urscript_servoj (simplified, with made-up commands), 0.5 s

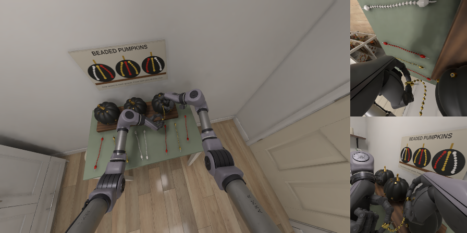R joints 45 -8 45 -126 69 135, 636 77 1005, -15 54 -83, 67 67 32, 1, tips 15 35 108, 22 57 109, 5 45 63, -12 43 56, -28 40 51. L joints 26 7 66 -119 88 -29, 586 73 940, 60 -78 -19, 63 32 71, 1, tips 14 -34 108, 22 -55 110, 5 -45 63, -12 -43 56, -28 -40 51. Torso joints 575. Base. Head 0 60. Camera 227 0 1592, 50 0 -87, 0 -100 0
right: servoj([0.7885, -0.1460, 0.7892, -2.2061, 1.2021, 2.3476])
right: rq_move(253)
right: set_thumb([0.015, 0.035, 0.108])
right: set_index([0.022, 0.057, 0.109])
right: set_middle([0.005, 0.045, 0.063])
right: set_ring([-0.012, 0.043, 0.056])
right: set_little([-0.028, 0.040, 0.051])
left: servoj([0.4602, 0.1251, 1.1573, -2.0746, 1.5389, -0.5036])
left: rq_move(253)
left: set_thumb([0.014, -0.034, 0.108])
left: set_index([0.022, -0.055, 0.110])
left: set_middle([0.005, -0.045, 0.063])
left: set_ring([-0.012, -0.043, 0.056])
left: set_little([-0.028, -0.040, 0.051])
set_torso([0.575])
set_base([0.000, 0.000, 0.0000])
set_head([0.0016, 1.0461])

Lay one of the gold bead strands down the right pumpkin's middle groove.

right: servoj([0.7153, -0.1572, 0.8089, -2.1097, 0.9803, 2.4219])
right: rq_move(255)
right: set_thumb([0.016, 0.041, 0.105])
right: set_index([0.021, 0.052, 0.106])
right: set_middle([0.005, 0.044, 0.063])
right: set_little([-0.027, 0.039, 0.051])
left: servoj([0.4341, 0.0913, 0.9084, -1.7386, 1.3089, -0.7455])
left: rq_move(254)
left: set_thumb([0.018, -0.049, 0.102])
left: set_index([0.021, -0.041, 0.101])
left: set_little([-0.028, -0.041, 0.051])
set_base([0.000, 0.000, 0.0003])
